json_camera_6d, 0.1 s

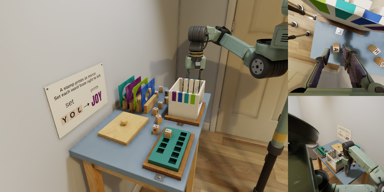R 244 -51 901, 4 90 44, -99 -2 13, 33. Base. Camera 420, -3 -90 -44
{"arm": {"position": [0.244, -0.051, 0.901], "rotation": [-0.126, 0.437, -0.891, -0.991, -0.024, 0.129], "gripper": 0.033}, "base": [0.000, 0.000, 0.000]}

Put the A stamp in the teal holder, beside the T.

{"arm": {"position": [0.244, -0.036, 0.908], "rotation": [-0.126, 0.436, -0.891, -0.991, -0.023, 0.129], "gripper": 0.033}, "base": [0.000, 0.000, 0.000]}
